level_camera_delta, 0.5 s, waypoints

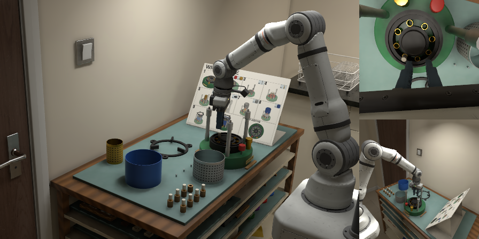R 187 660 1653, 0 100 1, -28 1 -96, 24. Base. Camera 815, 2 36 93, 100 -5 0

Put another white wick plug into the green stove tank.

R471493379499416499500
